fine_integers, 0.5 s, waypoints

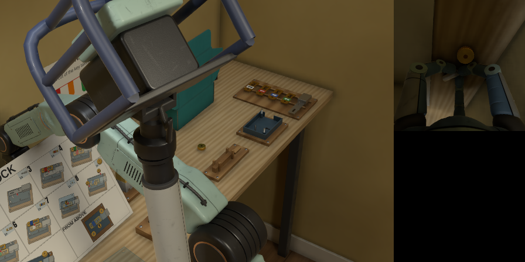R 622 -10 -1, 0 0 -100, 97 -24 -1, 9, tips 0 -16 132, 5 3 132, -13 7 132. Base. Camera -445 703 1101, 47 -67 -57, -82 -58 0
62224,-991,-77,-24681,-19335,11,859,0,-1603,13225,511,312,13224,-1289,739,13216,0,0,0

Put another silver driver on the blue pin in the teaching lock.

62216,-984,1913,-24678,-19337,15,0,0,-1215,13028,381,152,12930,-885,539,12915,0,10,-1
